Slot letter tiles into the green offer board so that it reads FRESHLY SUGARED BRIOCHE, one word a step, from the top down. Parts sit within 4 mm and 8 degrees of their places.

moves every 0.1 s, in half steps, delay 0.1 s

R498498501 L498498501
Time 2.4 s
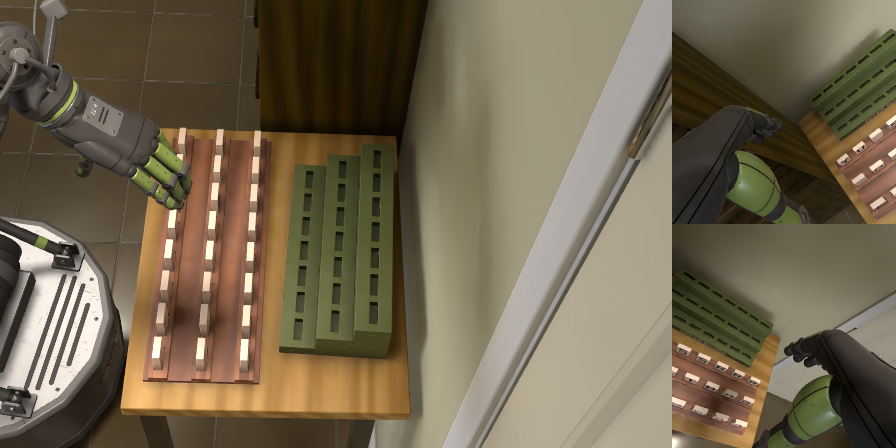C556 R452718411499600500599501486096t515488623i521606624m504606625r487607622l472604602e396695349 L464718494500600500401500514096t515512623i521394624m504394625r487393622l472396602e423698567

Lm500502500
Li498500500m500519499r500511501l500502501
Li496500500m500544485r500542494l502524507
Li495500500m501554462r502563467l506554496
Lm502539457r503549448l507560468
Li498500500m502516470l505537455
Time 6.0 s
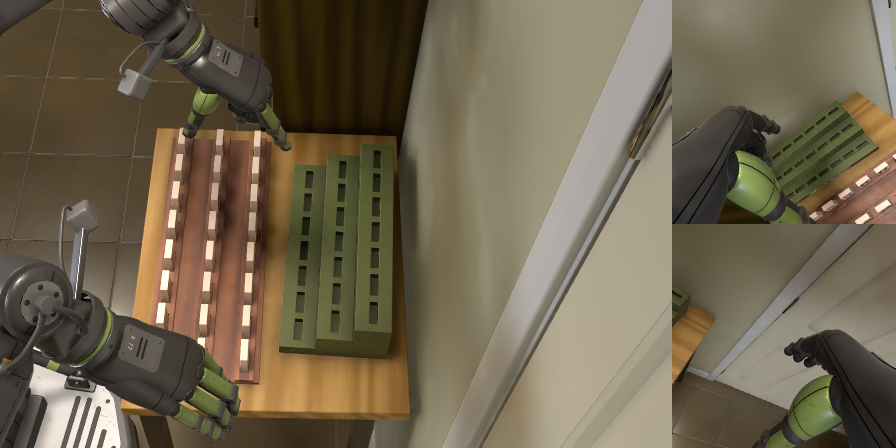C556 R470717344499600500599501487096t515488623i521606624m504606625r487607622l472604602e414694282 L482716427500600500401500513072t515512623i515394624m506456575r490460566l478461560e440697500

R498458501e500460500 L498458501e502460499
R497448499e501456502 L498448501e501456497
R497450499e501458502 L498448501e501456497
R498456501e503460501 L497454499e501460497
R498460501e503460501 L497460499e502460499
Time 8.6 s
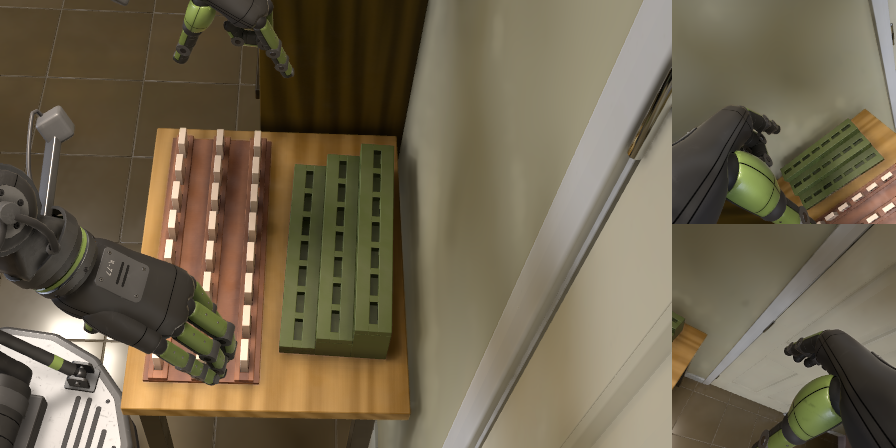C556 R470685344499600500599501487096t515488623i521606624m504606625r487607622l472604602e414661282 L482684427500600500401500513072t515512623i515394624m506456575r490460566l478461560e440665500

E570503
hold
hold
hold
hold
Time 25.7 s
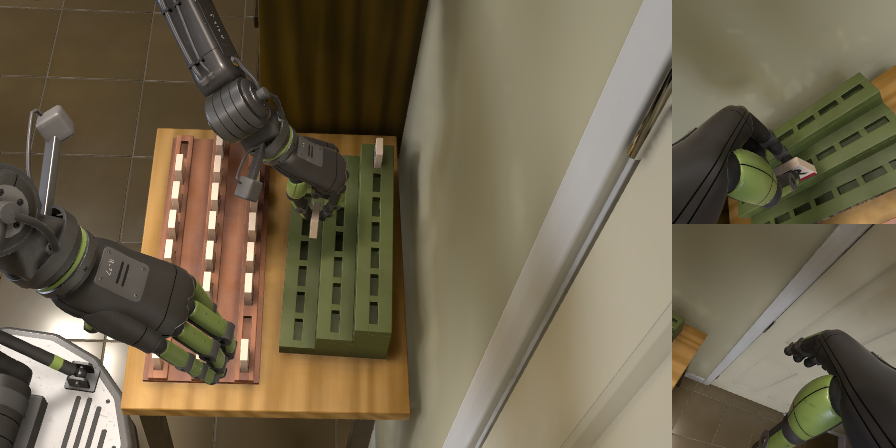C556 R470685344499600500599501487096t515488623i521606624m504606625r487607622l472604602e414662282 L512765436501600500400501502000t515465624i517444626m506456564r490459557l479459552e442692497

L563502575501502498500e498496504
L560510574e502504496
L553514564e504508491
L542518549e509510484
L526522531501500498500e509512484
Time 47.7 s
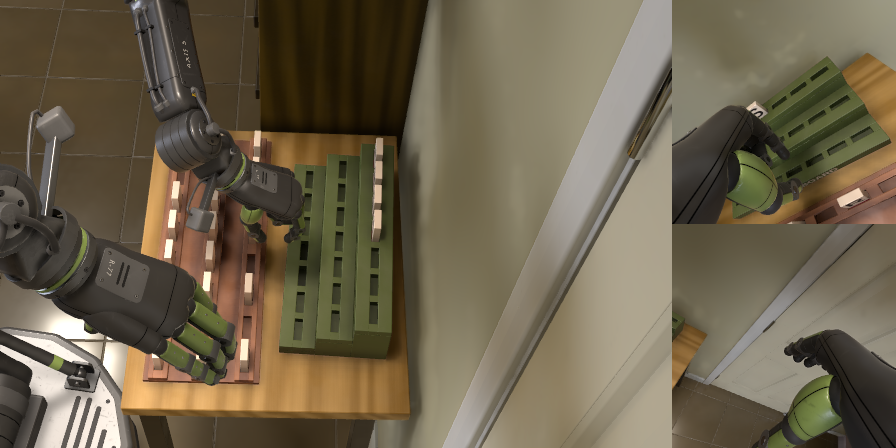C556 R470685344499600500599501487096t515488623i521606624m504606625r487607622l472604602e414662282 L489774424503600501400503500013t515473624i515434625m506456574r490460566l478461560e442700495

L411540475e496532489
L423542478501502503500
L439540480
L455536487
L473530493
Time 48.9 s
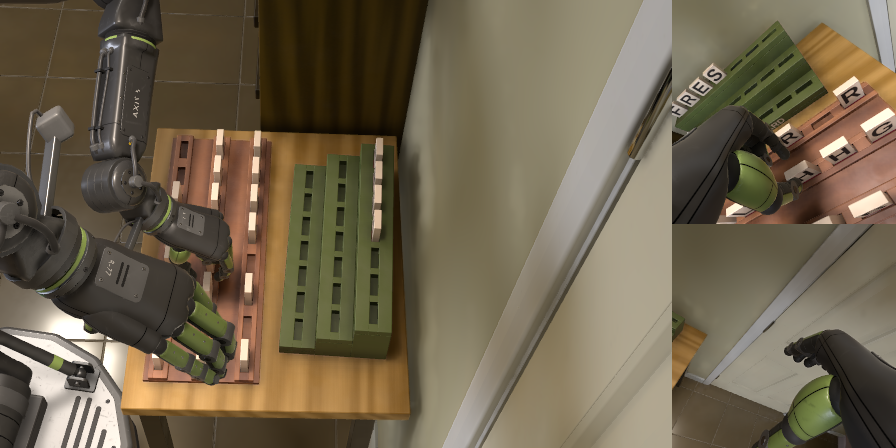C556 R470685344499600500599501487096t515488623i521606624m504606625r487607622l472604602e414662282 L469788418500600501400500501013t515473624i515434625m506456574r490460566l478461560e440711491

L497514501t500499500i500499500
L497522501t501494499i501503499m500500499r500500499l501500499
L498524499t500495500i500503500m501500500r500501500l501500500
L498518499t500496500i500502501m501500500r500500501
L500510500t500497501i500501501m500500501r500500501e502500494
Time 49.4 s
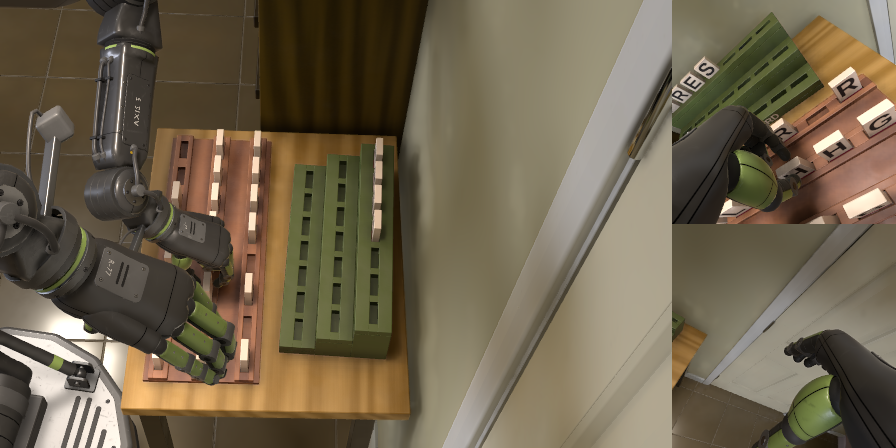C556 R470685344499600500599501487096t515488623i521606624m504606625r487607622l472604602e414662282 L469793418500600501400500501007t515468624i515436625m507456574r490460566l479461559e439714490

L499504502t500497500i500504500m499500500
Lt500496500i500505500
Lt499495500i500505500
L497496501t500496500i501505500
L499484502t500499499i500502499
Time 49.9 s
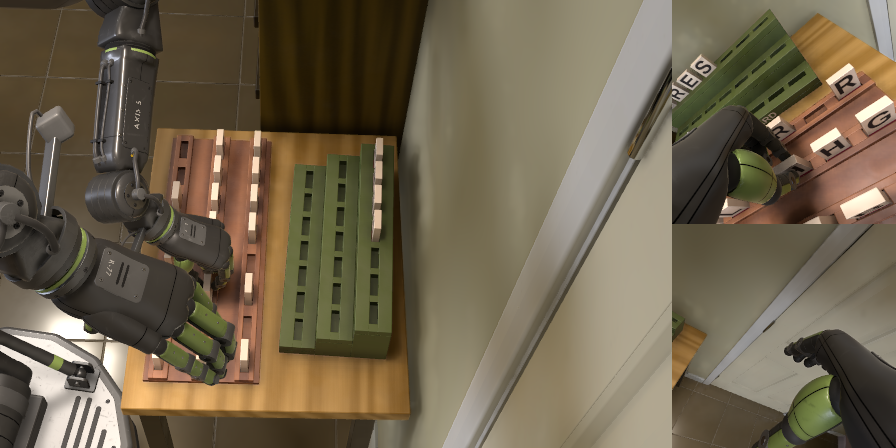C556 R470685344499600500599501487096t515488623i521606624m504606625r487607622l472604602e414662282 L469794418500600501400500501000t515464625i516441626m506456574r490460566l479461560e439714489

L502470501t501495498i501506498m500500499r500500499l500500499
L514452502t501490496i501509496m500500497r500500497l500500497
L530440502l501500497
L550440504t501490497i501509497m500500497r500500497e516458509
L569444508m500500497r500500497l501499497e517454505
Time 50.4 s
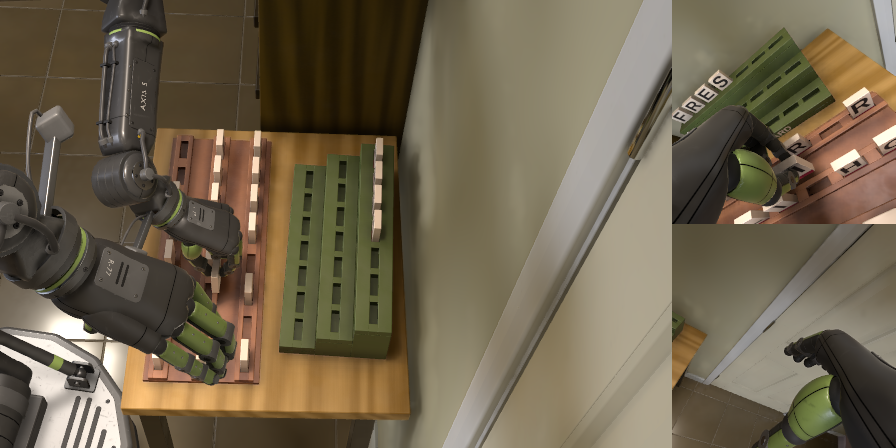C556 R470685344499600500599501487096t515488623i521606624m504606625r487607622l472604602e414662282 L475782419501600501400501501000t515463624i516442625m506456571r490460563l479461557e441707492

L580452511498500499500m500500497e514460502
L587458511499500497500m500500497r500500497l500500498e514466497
L587466509m500500497r500499497l500500498
L587470509
L591474511499500497500m500500497r500499497l500499498
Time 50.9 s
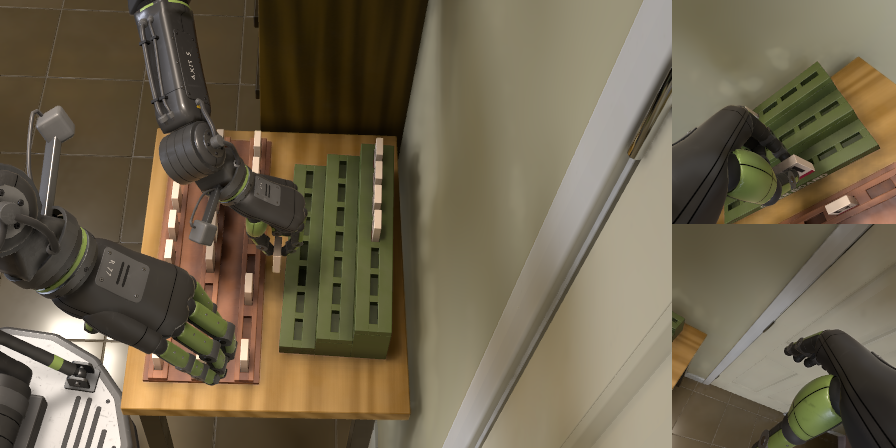C556 R470685344499600500599501487096t515488623i521606624m504606625r487607622l472604602e414662282 L499771422501600500400501501000t515463624i516442625m506456567r490459559l479460553e445698490

L593480512e518488473
L591486511m500500497r500499498l500499499e521488466
L588492512502500496500e521494461
L577498509e517502461
L560506506m500499499r499498499l500499499e515506461
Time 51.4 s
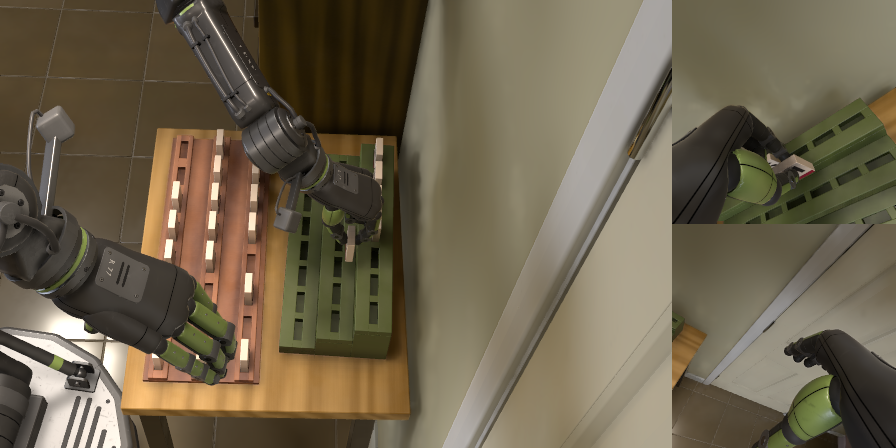C556 R470685344499600500599501487096t515488623i521606624m504606625r487607622l472604602e414662282 L524769424502600500400502501000t515463624i516442625m506456563r490458556l478459551e450696481

L539514506
L520518504
L507510503
hold
hold
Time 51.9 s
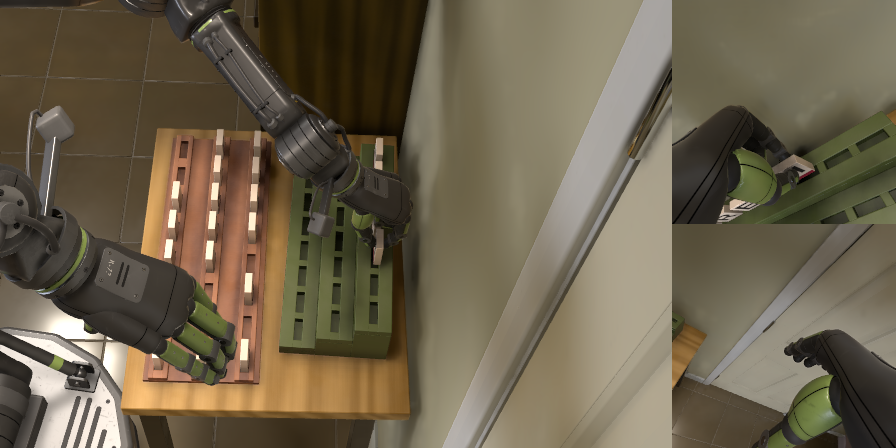C556 R470685344499600500599501487096t515488623i521606624m504606625r487607622l472604602e414662282 L530772425503600500400503501000t515463624i516442625m506455563r490457556l478458551e452698477

hold
hold
L494502498499504497500
L493504497499506497500
L494506499
L497508501
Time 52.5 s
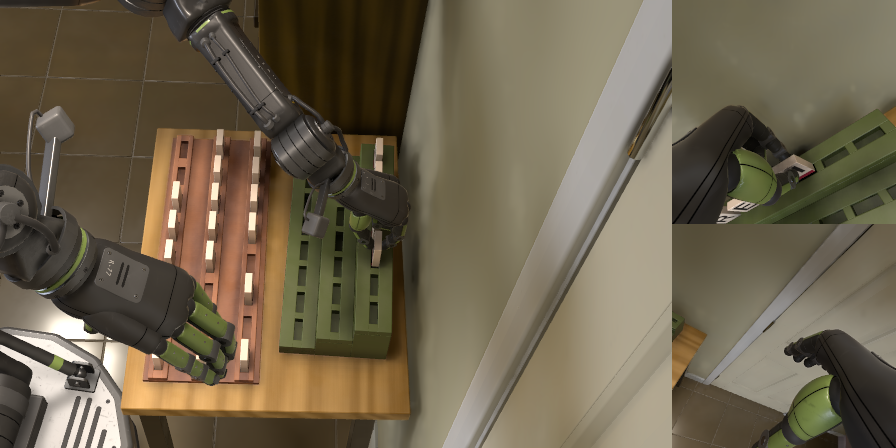C556 R470685344499600500599501487096t515488623i521606624m504606625r487607622l472604602e414662282 L530773425504600500400504504000t515463624i516442625m506455563r490457556l478458551e451699478

L498510499
L498510499
L498508499
L497506501
hold
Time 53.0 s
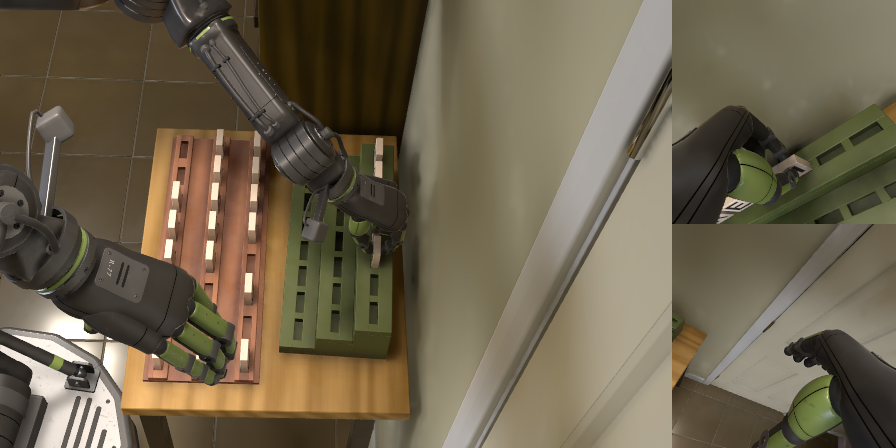C556 R470685344499600500599501487096t515488623i521606624m504606625r487607622l472604602e414662282 L530776425504600500400504504000t515463624i516442625m506455563r490457556l478458551e451700476

hold
Lt501493498i501507498
Lt500498499i500502499
Lt500501500i500499500
Lt500503500i500497500
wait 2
L498494499t500502500m500500502r500501502l500501501
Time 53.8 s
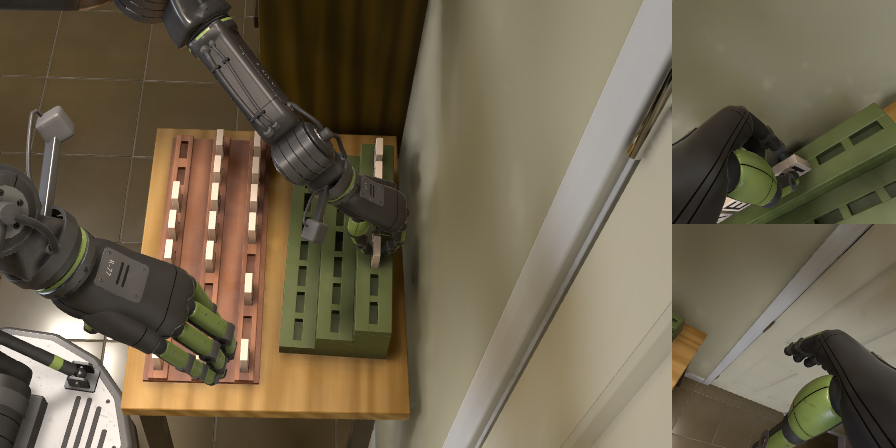C556 R470685344499600500599501487096t515488623i521606624m504606625r487607622l472604602e414662282 L530776425504600500400504504004t515466624i516439625m506455563r490457556l478458551e451701477

L498482499m500501506r500502506l501502505
L495466502t500506500i499495500m500501504r500501504l500502504
L480452507m500501506r501503504l500500504
L460448513m500499504r500502504l501501504
L434462522m500499504l501501504e480474557
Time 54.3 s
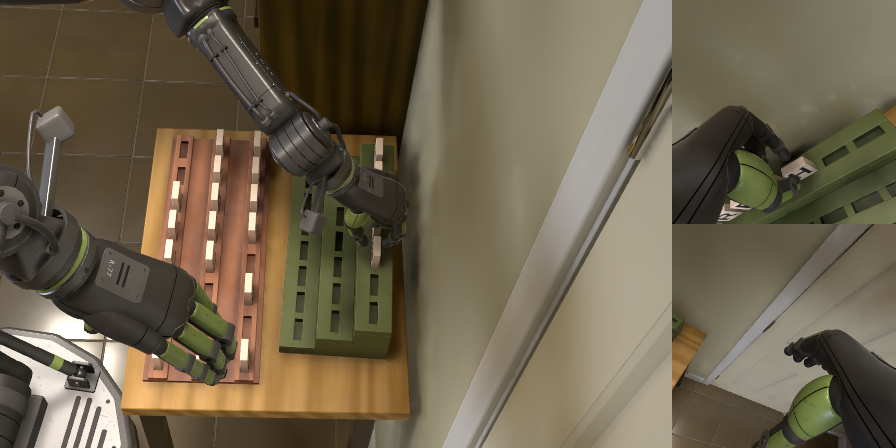C556 R470685344499600500599501487096t515488623i521606624m504606625r487607622l472604602e414662282 L527769425504600500400504504011t515471624i515434625m506456570r490460562l478460556e450696483

L411482529501498503500m500500502r500500502e471480564
L403498532m500500502r500500502e465494561
L403508532l500500501e459504561
L403518532498500504500m500500502r500499501e460504552
L404522531500498504500
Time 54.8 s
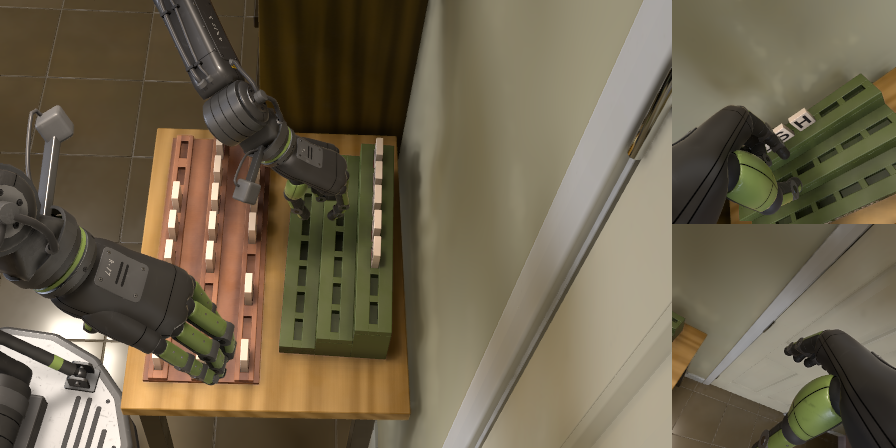C556 R470685344499600500599501487096t515488623i521606624m504606625r487607622l472604602e414662282 L503766434504600500400504503013t515472624i515434625m506456573r490461565l478461559e439694500

L407528530m500501501
L409534529
L411540529498500504500
L416546529
L431548523501498503500e472516519
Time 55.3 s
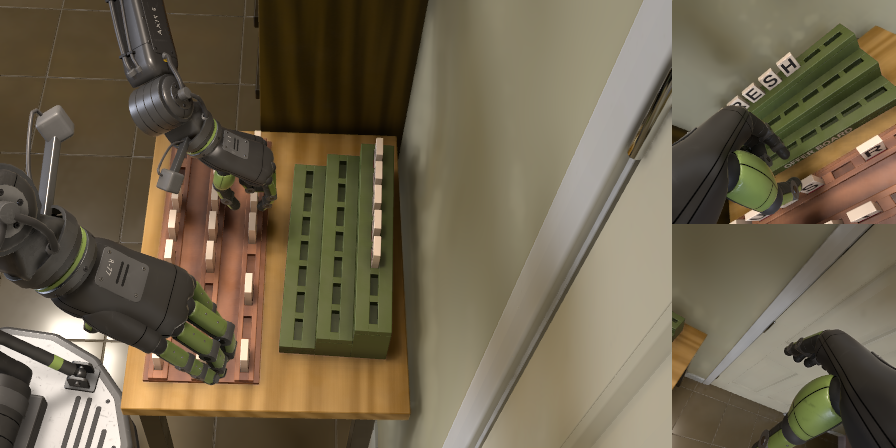C556 R470685344499600500599501487096t515488623i521606624m504606625r487607622l472604602e414662282 L479776442501600500400501501012t515472624i515434625m507457574r490460566l478461560e427698511

L449544517e486512507
L469538511
L483532504
L493516501
hold
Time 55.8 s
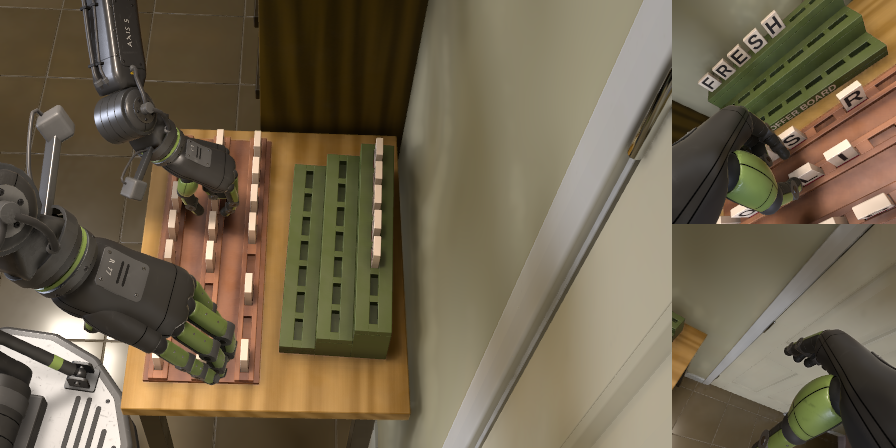C556 R470685344499600500599501487096t515488623i521606624m504606625r487607622l472604602e414662282 L469787446500600501400500501012t515472624i515434625m507457574r490460566l478461560e425702511

L500498500
hold
hold
L499506497
L501516498
L500522500t501496499i501505499m500500499l501500499
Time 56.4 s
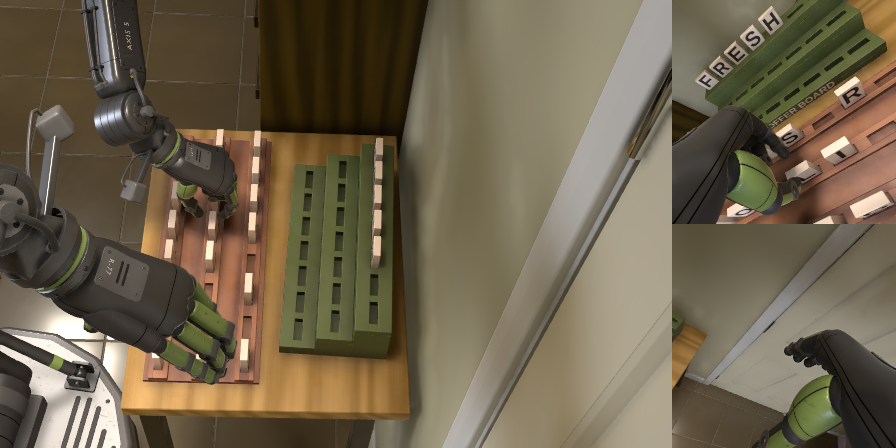C556 R470685344499600500599501487096t515488623i521606624m504606625r487607622l472604602e414662282 L469789445500600501400500501012t515472624i515434625m507457574r490460566l478461560e425703511

L498524499t500496500i500505500m499500500l501500500
L497520501
L498514499t500498501i500503501m500500501
Lt500497500i501505500
Lt500496500i501506500
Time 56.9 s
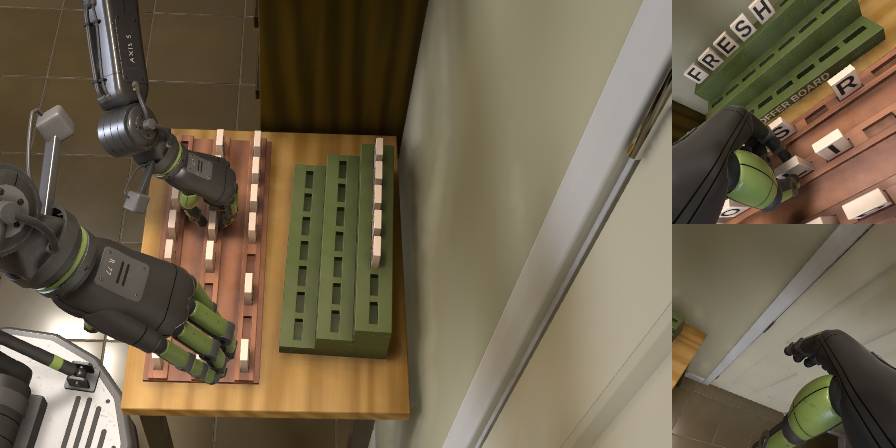C556 R470685344499600500599501487096t515488623i521606624m504606625r487607622l472604602e414662282 L469794445500600501400500501005t515468624i515439626m506457574r490460566l479461560e425706509

Lt500496500i501506500
L499496502t500496500i501506500
L499486502t500497499i500504498m500500499
L501472498t501493497i501508496m500500497r500500498l500500498
L512452492t501490496i501509495r500500497
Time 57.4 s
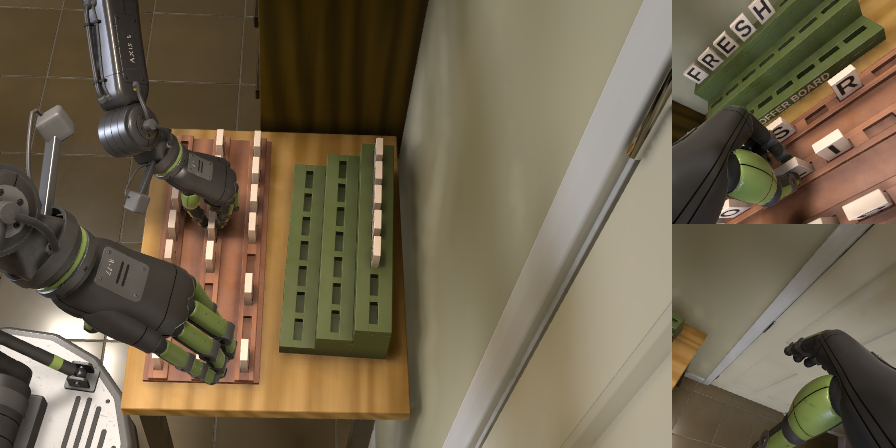C556 R470685344499600500599501487096t515488623i521606624m504606625r487607622l472604602e414662282 L469792446500600500400500501001t515466625i516444626m506457574r490460566l479461559e425704510

L526436485i502509497m500500497r500500497l501500497e515470500
L549432473t501490497m500500497r500500497e529470488
L564434462m500500497r500500497l501499497e539476475
L575440458499500497500i501510497m500500497r500500497e545478467
L579444458
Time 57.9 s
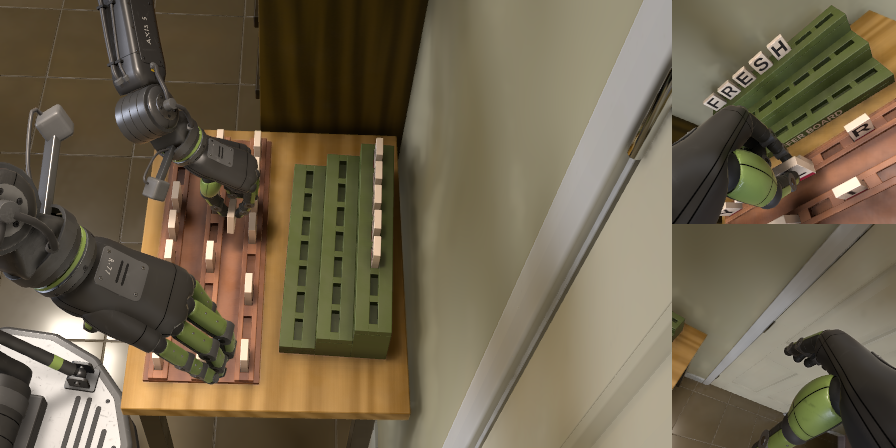C556 R470685344499600500599501487096t515488623i521606624m504606625r487607622l472604602e414662282 L482776439501600500400501501000t515465624i517444626m506456569r490460561l479460555e433697506

L582448457m500500497r500499497l500500498
L582452457
L583458455501500498500m500500497l500500498
L585460454m500500497r499499498l500499498e546482439
L587464455e543482436
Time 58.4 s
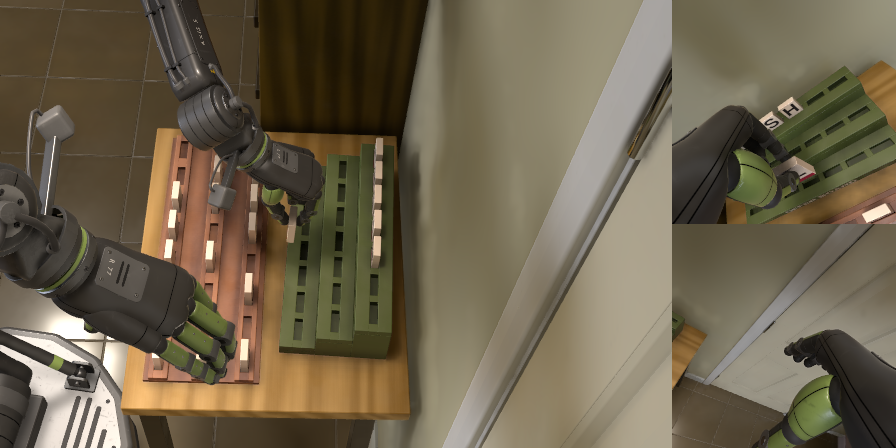C556 R470685344499600500599501487096t515488623i521606624m504606625r487607622l472604602e414662282 L505764427501600500400501501000t515465624i516444626m507456565r490459558l479460552e446693492

L587470455500502496500e538494432
L585490454m500499499r500498499l500499500e535504424
L582508457e528512419
L554536471e518524432
L525554487
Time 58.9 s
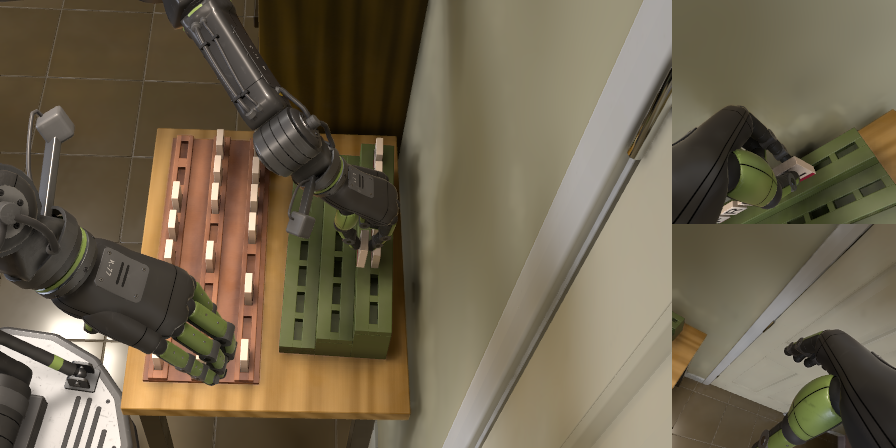C556 R470685344499600500599501487096t515488623i521606624m504606625r487607622l472604602e414661282 L528761414503600500400503502000t515465624i516444626m507455563r490457556l478458551e454694472

L505554498
L499538502
L498520504
L497504503499500497500
L497498501
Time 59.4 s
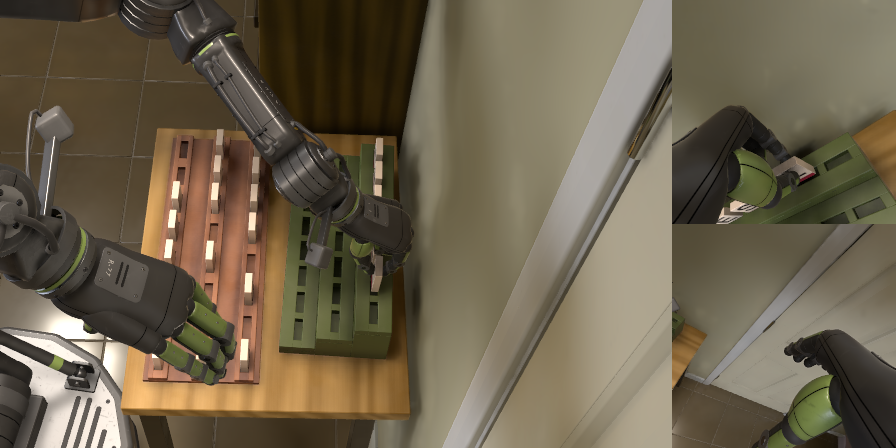C556 R470685344499600500599501487096t515488623i521606624m504606625r487607622l472604602e414662282 L530772413503600500400503502000t515465624i516444626m507455563r490457556l478458551e454700469

hold
hold
L496500500502500496500
L494504499503500493500
L494508499
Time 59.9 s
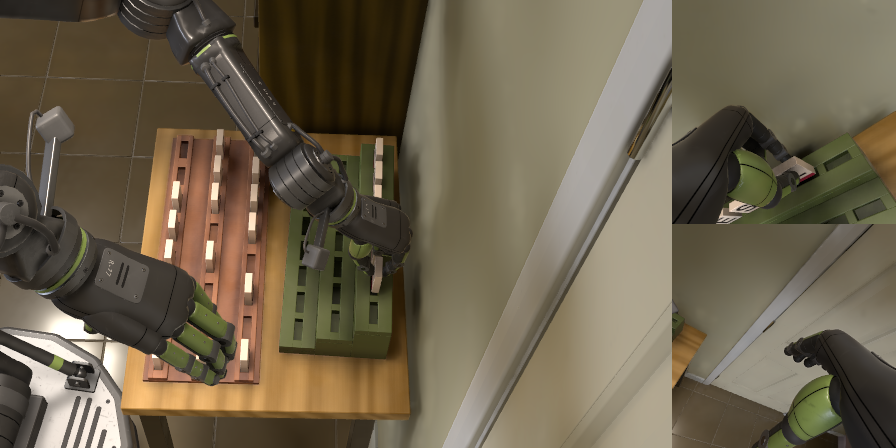C556 R470685344499600500599501487096t515488623i521606624m504606625r487607622l472604602e414662282 L530772413506600501400506502000t515465624i516444626m507455563r490457556l478458551e453700469

L496508500
L497508501
L499508502
L497508501
L498508499
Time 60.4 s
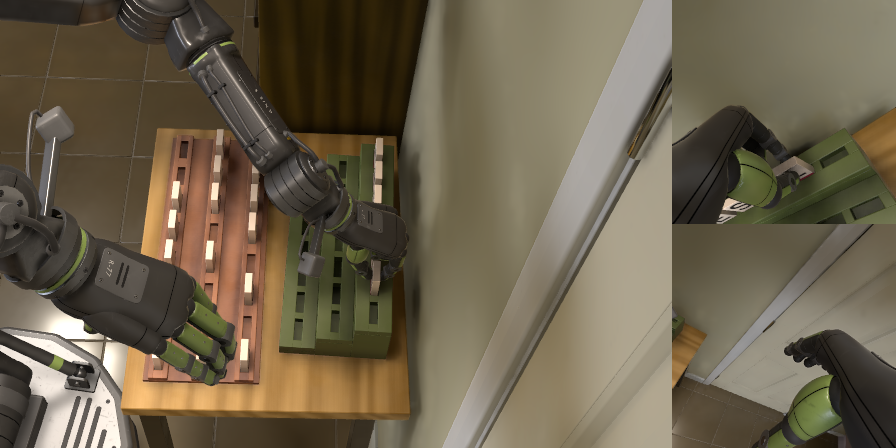C556 R470685344499600500599501487096t515488623i521606624m504606625r487607622l472604602e414662282 L530775413507600501400507502000t515465624i516444626m507455563r490457556l478458551e453702469

hold
L497500501
hold
hold
hold
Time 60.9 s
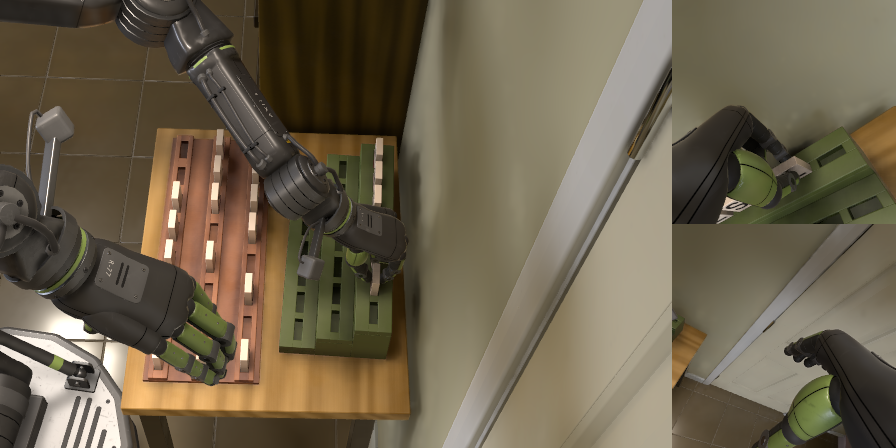C556 R470685344499600500599501487096t515488623i521606624m504606625r487607622l472604602e414662282 L530776413507600501400507502000t515465624i516444626m507455563r490457556l478458551e453703468

Lt501493498i501508497
Lt500498499i500503499
Lt500501500i500499500
Lt500503500i500497500
Lt500503500i500497500
hold
L497494501t501500500i499496500m500501503r500502502l500501502
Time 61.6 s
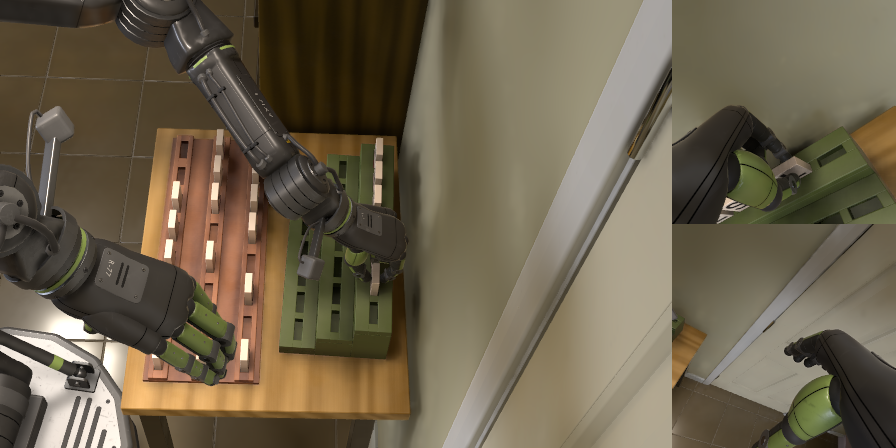C556 R470685344499600500599501487096t515488623i521606624m504606625r487607622l472604602e414662282 L530776413507600501400507502005t515468624i516441626m507455563r490457556l478458551e453703468

L497482501t500499501m500500504r500501504l501502503
L496468505t500504501i499493500m500503506r500503504l501502505
L483460523t500504500m500501506r500501505l500500504e498474534
L469460547m500500504r500500504l500500503e489470561
L454472572499498502500m500499504r500500504e477476579
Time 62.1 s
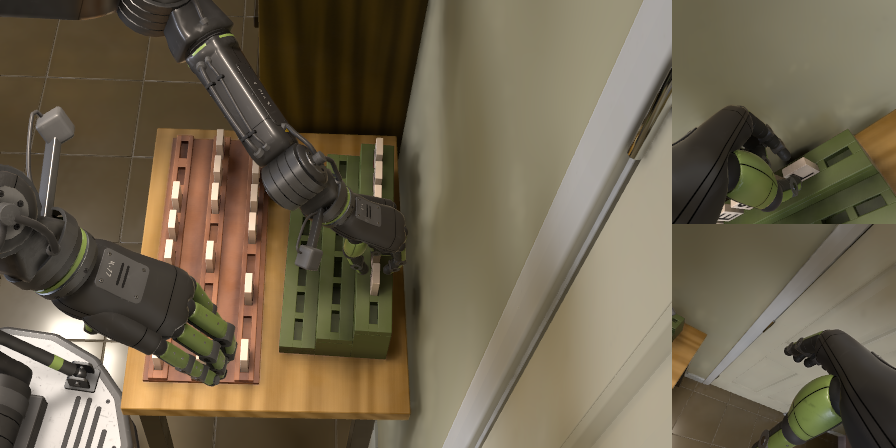C556 R470685344499600500599501487096t515488623i521606624m504606625r487607622l472604602e414662282 L527770417507600501400507502011t515472624i515434626m507457570r490460562l478460556e452697477

L445486587t500501500r500500502l500500502
L440498594498500504500r500500502
L439506591m499500502r500500502l500500501
L441510592498500504500
L442512590500500504500l501501501e444486570
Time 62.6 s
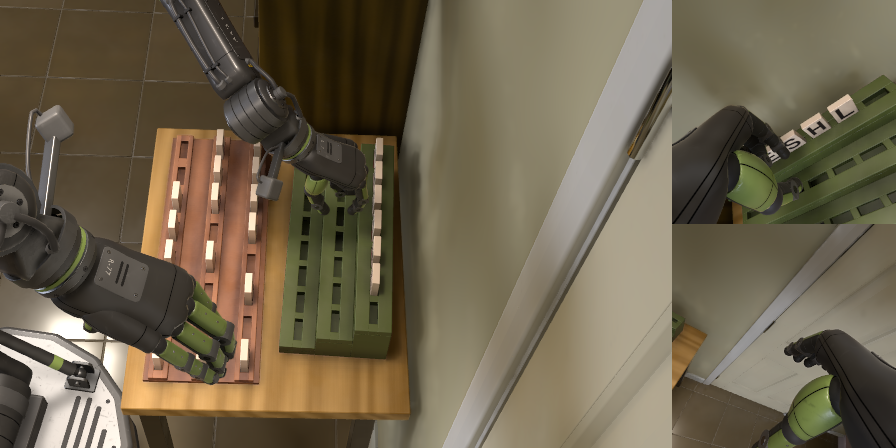C556 R470685344499600500599501487096t515488623i521606624m504606625r487607622l472604602e414662282 L513768440506600500400506501013t515473624i515433626m506457574r490459566l478460559e438695501

L440516589e442482564
L442518588499500502500e437486560
L442522588498500504500e433494554
L442526588500500504500e436490547
L443530587
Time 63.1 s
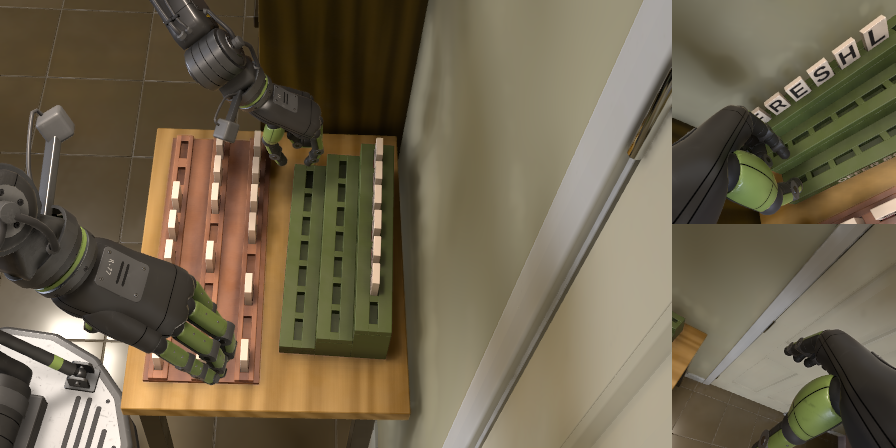C556 R470685344499600500599501487096t515488623i521606624m504606625r487607622l472604602e414662282 L497774466503600500400503501013t515473624i515433626m506457574r490460566l479461560e421691517

L447534582499500502500
L455538570
L464538554
L477536534501500503500
L488528517
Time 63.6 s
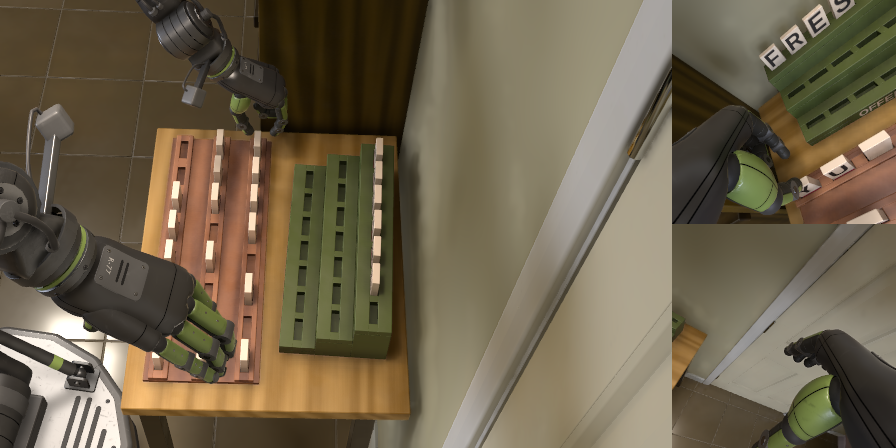C556 R470685345499600500599501487096t515488623i521606624m504606625r487607622l472604602e414662282 L485785485501600500400501501013t515473624i515433626m506457574r490460566l479461560e410691523

L494516504500500500500
hold
hold
hold
hold
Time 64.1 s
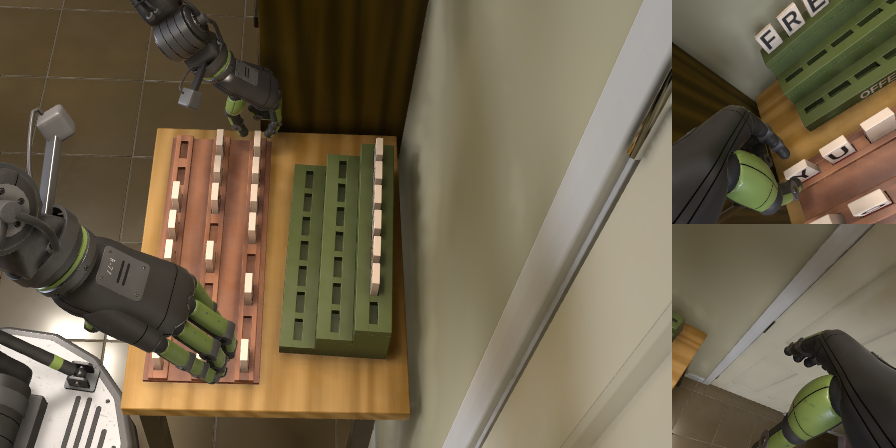C556 R470685345499600500599501487096t515488623i521606624m504606625r487607622l472604602e414662282 L484788486501600500400501501013t515473624i515433626m506457574r490460566l479461560e410692523

hold
L501496498
L502496496
hold
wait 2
L497506501
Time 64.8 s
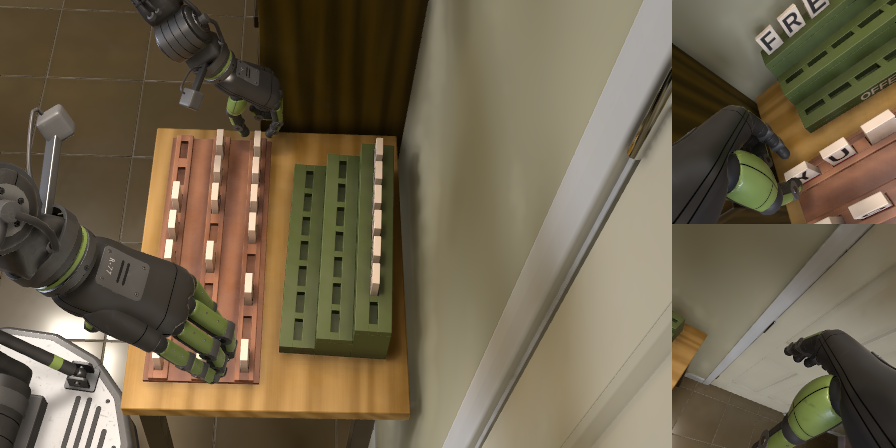C556 R470685344499600500599501487096t515488623i521606624m504606625r487607622l472604602e414662282 L485788486501600500400501501013t515473624i515433626m506457574r490460566l479461560e411692522

L497514501502498501500i500502499
L498520499t501496499i501506498m500499499r500500499l500500499
L498522499t500496500i500505500m500499500r500501500l501500500
L498520499i500502501l500500501
L498512499t500498501i500502501l500500501
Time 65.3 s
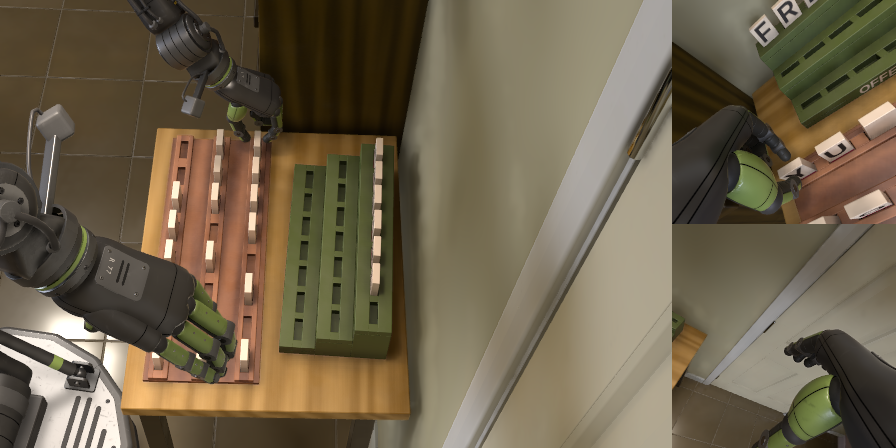C556 R470685344499600500599501487096t515488623i521606624m504606625r487607622l472604602e414662282 L485793486500600500400500500008t515470624i516438625m506456574r490460566l479461559e413695521

L498504499t500497500i501505500
Lt500496500i501506500r500499500
Lt500495500i500506500
L498496499i500506500
L498484499t500498499i500504498l500500499
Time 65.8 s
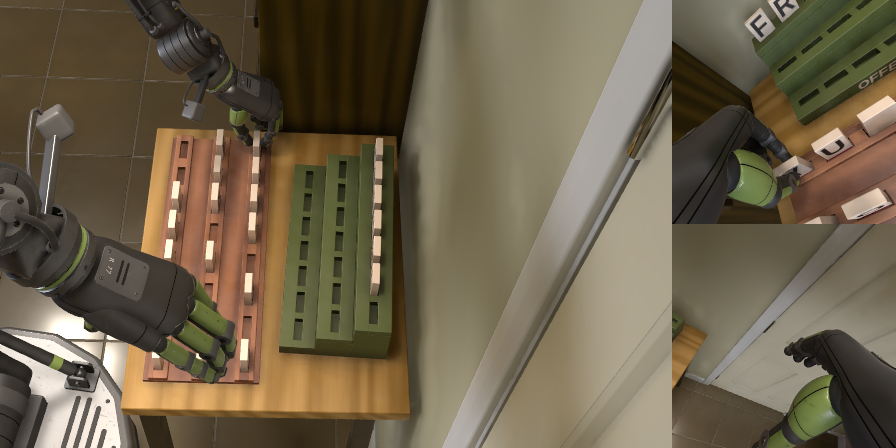C556 R470685344499600500599501487096t515488623i521606624m504606625r487607622l472604602e414662282 L485794486500600500400500500001t515466625i516443626m506456574r490460566l479461560e413695521

L499470497t500494498i501508497m500500498r500500498l500500498
L501450492t501489496i502510495m500500497r500500497l501500497
L505432483i502509497m500500497r500500497
L515422465t501489497i502510497m500500497r500500497l501499497
L524422449m500500497r500500497e514478497
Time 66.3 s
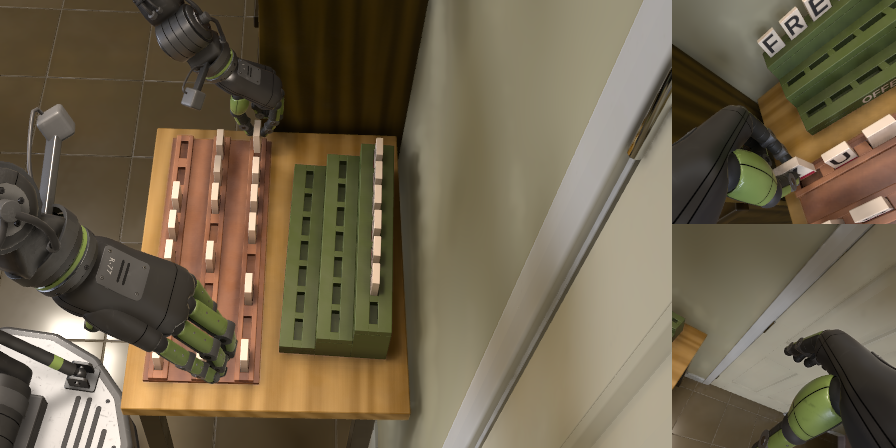C556 R470685345499600500599501487096t515488623i521606624m504606625r487607622l472604602e414662282 L486782484500600500400500500000t515465624i517444626m506456571r490460563l479461557e410690523

L532430435m500500497r500500497l500500498e534484486
L539440425m500500497r500500497l500500498
L541450420501502498500
L542456418m500500497r500499497l500499498
L544460417
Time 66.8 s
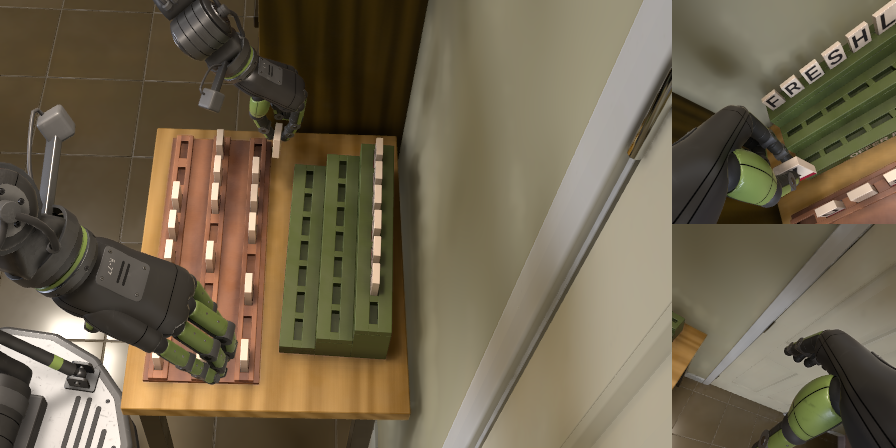C556 R470685344499600500599501487096t515488623i521606624m504606625r487607622l472604602e414662282 L496766465501600501400501501000t515465624i517444626m506456567r491460559l479460554e423688516

L545466415m500500497l500499498
L543472414t502490497r499499498
L544476412e567496435
L547478411499500497500
L547480411
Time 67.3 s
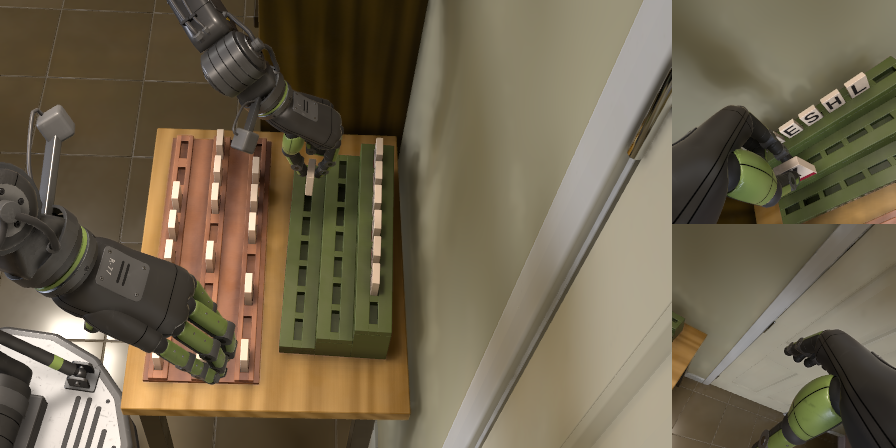C556 R470685344499600500599501487096t515488623i521606624m504606625r487607622l472604602e414662282 L509758441501600501400501501000t515465624i517444626m506456564r490458556l478459551e441689500

L545486411
L547490411501500498500
L547496411
L546504413e539508404
L543520416500500496500e531514402
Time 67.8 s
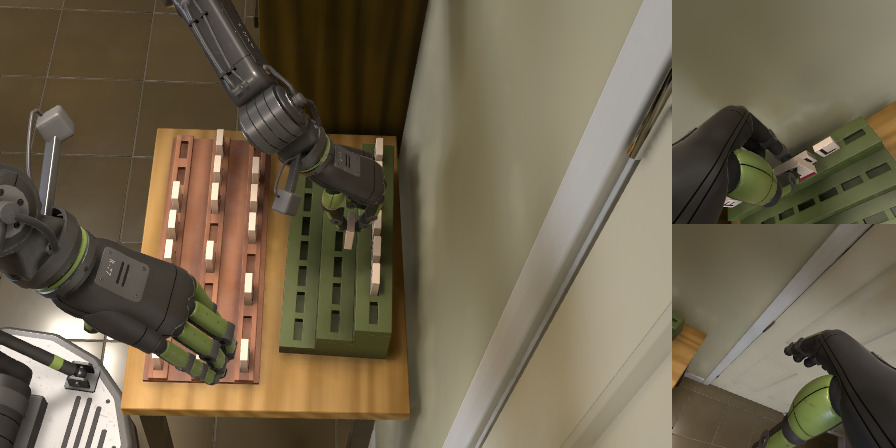C556 R470685344499600500599501487096t515488623i521606624m504606625r487607622l472604602e414662282 L522756417502600501400502501000t515465624i517444626m506456564r490458556l478459551e453691476

L539534425
L525550452
L512556477
L502550494
L499536502499502497500
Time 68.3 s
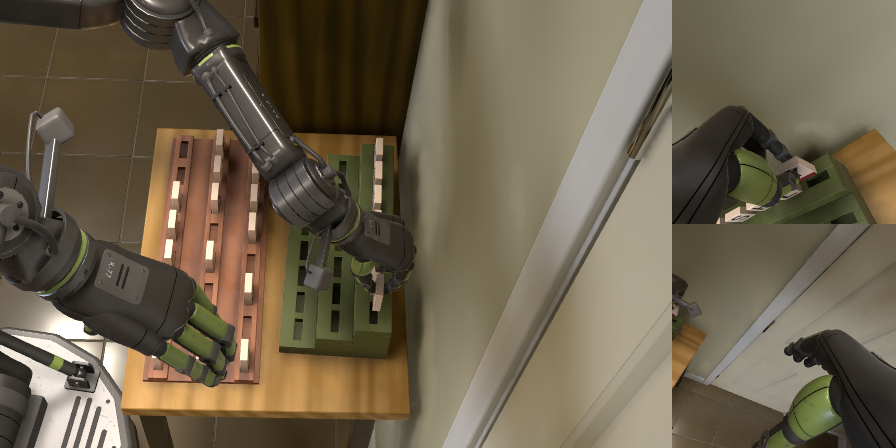C556 R470685344499600500599501487096t515488623i521606624m504606625r487607622l472604602e414662282 L530768402503600501400503501000t515465624i517444626m506456564r490458556l478459551e456699460

L498520504
hold
hold
hold
hold
L497498503
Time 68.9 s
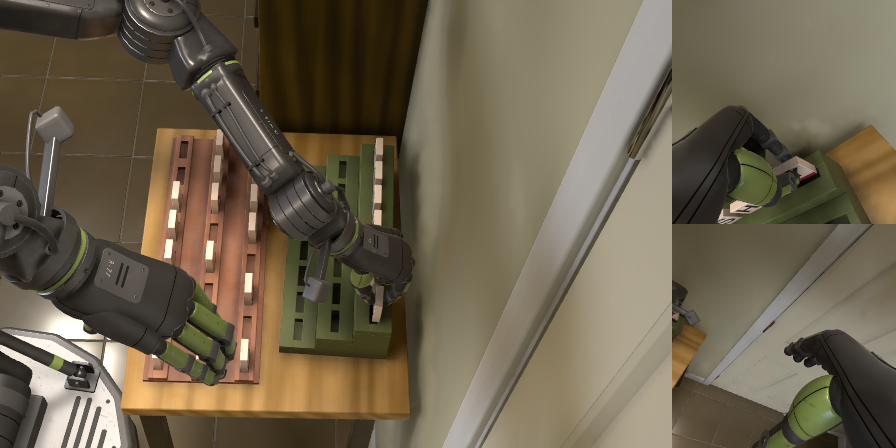C556 R470685344499600500599501487096t515488623i521606624m504606625r487607622l472604602e414662282 L530772402504600500400504502000t515465624i517444626m506456564r490458556l478459551e455701459

L496498505
L496498505
hold
hold
L497498501500498500500
L496500500502496501500
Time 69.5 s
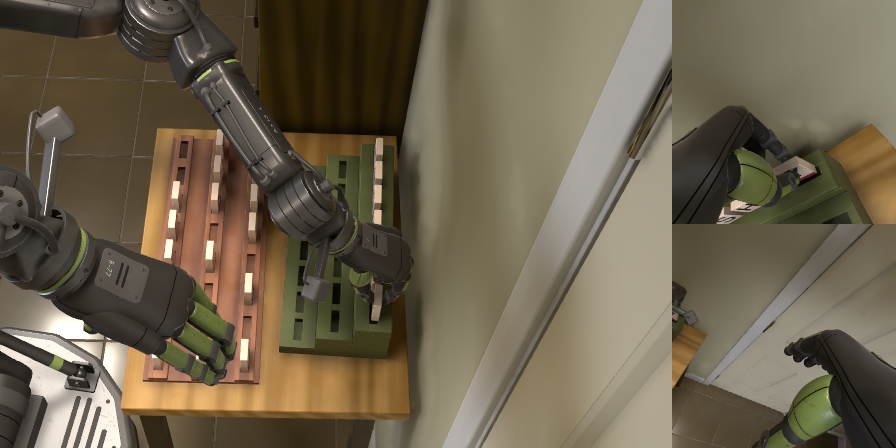C556 R470685344499600500599501487096t515488623i521606624m504606625r487607622l472604602e414662282 L530772403504600500400504502000t515465624i517444626m506456564r490458556l478459551e455701460

L494502499502494501500
L496506500
L497508501
L497508501
L497510501
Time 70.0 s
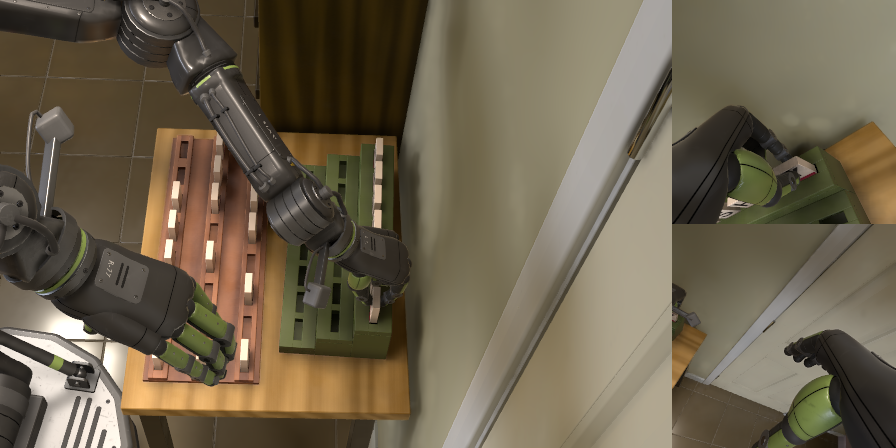C556 R470685344499600500599501487096t515488623i521606624m504606625r487607622l472604602e414662282 L529774402503600501400503499000t515465624i517444626m506456564r490458556l478459551e455702458

L498512504
L499506502
hold
hold
Lt502492498i501508497m500499499r500499500l500499500
